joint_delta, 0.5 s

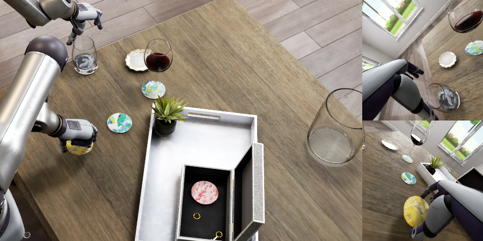R joints -28 87 96 70 -51 -20, 442 -19 75, 2 -1 -100, 89 -45 2, 46, tips 16 2 137, 27 97 138, 6 32 79, -11 28 70. L joints 11 71 79 -130 22 104, 712 262 174, 0 18 -98, -100 0 0, 106, tips 17 12 136, 28 -115 137, 6 -116 138, -18 -116 134. Camera -165 -805 1557, 49 34 -80, 67 -73 10

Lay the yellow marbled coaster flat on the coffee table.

R472587411529505501484t501513501i499486500m500500500r500500500 L500500501494501505500
